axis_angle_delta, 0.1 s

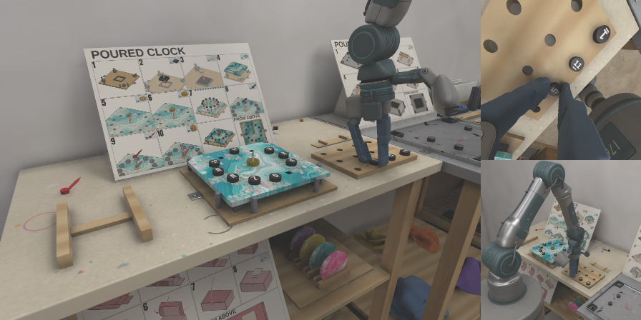R 390 -178 13, -20 0 -98, -98 -2 20, 20. Base. Camera 253 497 280, 57 -72 -39, -79 -62 -2

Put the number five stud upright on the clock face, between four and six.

position: -0.1 0.0 0.3; rotation: 0.26 0.91 0.32 0.2; gripper: 0.0
base: 0.0 0.0 0.0
